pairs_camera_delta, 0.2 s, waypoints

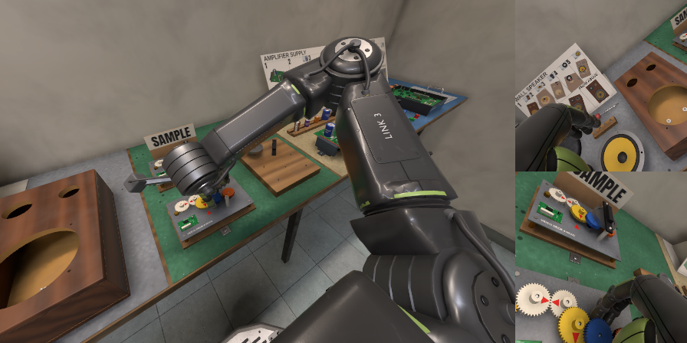R -117 68 490, 7 72 69, -17 -68 72, 31, tips 15 25 124, 24 70 126, 6 72 125, -11 43 56, -22 42 51. L -414 112 -5, 0 74 67, 55 56 -62, 96, tips 15 12 123, 21 -106 124, 4 -106 125, -13 -107 122, -28 -104 102. Base. Head -33 42. Camera 433, 0 -74 -67

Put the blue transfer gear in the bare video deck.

R: position x=-1 y=+1 z=+0 grip=+4 thumb thumb_x=+0 thumb_y=-3 thumb_z=+0 index index_x=+0 index_y=+3 index_z=+0 middle middle_x=+0 middle_y=+3 middle_z=+0 ring ring_x=+0 ring_y=+0 ring_z=-1 little little_x=+0 little_y=+0 little_z=+0 | L: rotation rx=+0.0 ry=+0.0 rz=+0.0 | base forward=+0 left=+0 turn_left=+0.0 | head pan=+0.2 tilt=+0.0
